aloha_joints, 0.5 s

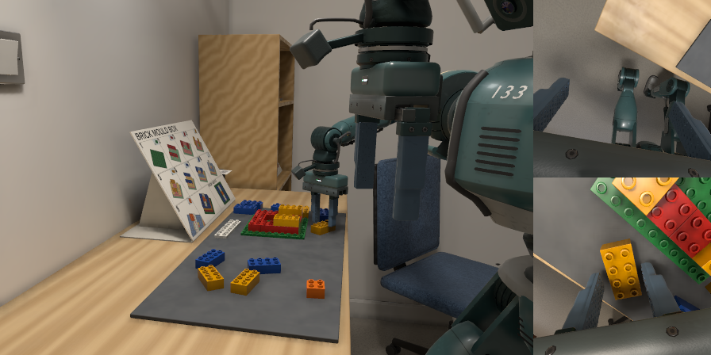R joints 73 103 -91 129 -98 74 -12, 263 -420 41, -1 0 -100, 63 -77 -1, 42. L joints 127 58 -101 120 117 -98 63, 350 226 272, 0 0 -100, 0 -100 0, 110. Torso joints 326. Base. Camera 499 632 368, -8 -98 -20, -100 8 2
[2.224, 1.004, -1.768, 2.096, 2.050, -1.708, 1.091, 1.00, 1.267, 1.797, -1.589, 2.259, -1.717, 1.299, -0.205, 0.38, 0.326, 0.000, 0.000, 0.000]

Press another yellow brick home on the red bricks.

[2.224, 1.004, -1.768, 2.096, 2.050, -1.708, 1.091, 1.00, 1.247, 1.784, -1.609, 2.249, -1.741, 1.266, -0.198, 0.00, 0.326, 0.000, 0.000, 0.000]
